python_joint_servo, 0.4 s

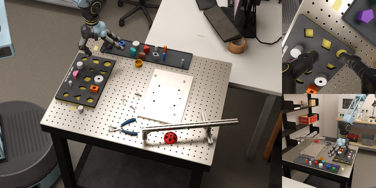R joints 58 34 49 129 -47 35 27, 536 -143 967, 3 -1 -100, 100 -2 3, 41, tips 0 -33 176, 30 122 160, 0 31 178, -30 120 161. Torso joints 558. Base. Camera 283 -1594 2383, 20 61 -76, 95 -30 1
arm.servo_j([1.017, 0.590, 0.860, 2.253, -0.822, 0.613, 0.475])
arm.gripper.move(0.041)
arm.move_thumb(0.000, -0.033, 0.176)
arm.move_index(0.030, 0.122, 0.160)
arm.move_middle(0.000, 0.031, 0.178)
arm.move_ring(-0.030, 0.120, 0.161)
torso.move(0.558)
base.move(0.000, 0.000, 0.000)

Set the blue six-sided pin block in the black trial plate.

arm.servo_j([0.918, 0.741, 0.939, 2.078, -0.896, 0.758, 0.208])
arm.move_index(0.030, 0.125, 0.157)
arm.move_ring(-0.030, 0.121, 0.159)
